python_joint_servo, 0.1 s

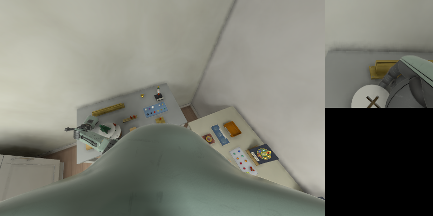R joints -67 32 45 -40 -52 103, 442 615 829, 6 40 -91, 99 -16 0, 53, tips 19 5 149, 20 102 150, 8 52 85, -13 49 76. Torso joints 755. Base. Camera 96 0 1718, 49 0 -87, -1 -100 0
arm.servo_j([-1.169, 0.559, 0.781, -0.693, -0.913, 1.790])
arm.gripper.move(0.053)
arm.move_thumb(0.019, 0.005, 0.149)
arm.move_index(0.020, 0.102, 0.150)
arm.move_middle(0.008, 0.052, 0.085)
arm.move_ring(-0.013, 0.049, 0.076)
torso.move(0.755)
base.move(0.000, 0.000, 0.000)

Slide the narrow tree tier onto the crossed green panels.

arm.servo_j([-1.169, 0.554, 0.802, -0.685, -0.925, 1.778])
arm.gripper.move(0.038)
arm.move_thumb(0.020, 0.021, 0.149)
arm.move_index(0.021, 0.085, 0.149)
arm.move_middle(0.008, 0.052, 0.081)
arm.move_ring(-0.013, 0.049, 0.073)
